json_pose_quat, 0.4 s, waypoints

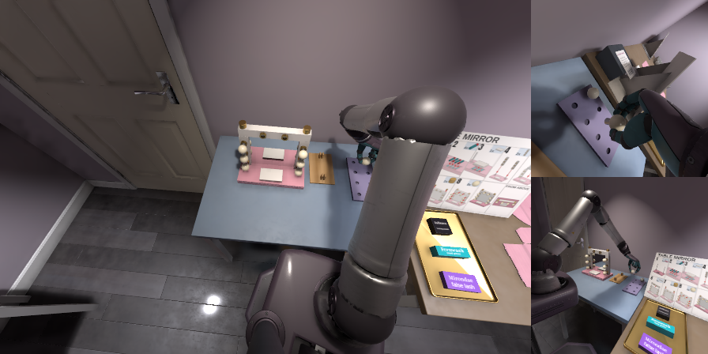R 592 -27 121, -21 -17 -96, 53 -85 3, 25, tips 15 27 124, 24 66 125, 6 67 125, -10 43 56, -22 41 51. Base. Camera 7 179 744, 49 19 -85, 36 -93 0
{"arm": {"position": [0.592, -0.027, 0.121], "rotation": [0.052, 0.953, 0.269, -0.125], "gripper": 0.025, "thumb": [0.015, 0.027, 0.124], "index": [0.024, 0.066, 0.125], "middle": [0.006, 0.067, 0.125], "ring": [-0.010, 0.043, 0.056], "little": [-0.022, 0.041, 0.051]}, "base": [0.000, 0.000, 0.000]}

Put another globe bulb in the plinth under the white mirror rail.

{"arm": {"position": [0.495, 0.083, 0.177], "rotation": [-0.003, 0.972, 0.198, 0.128], "gripper": 0.010, "thumb": [0.017, 0.050, 0.117], "index": [0.022, 0.054, 0.122], "middle": [0.006, 0.056, 0.120], "little": [-0.021, 0.041, 0.051]}}
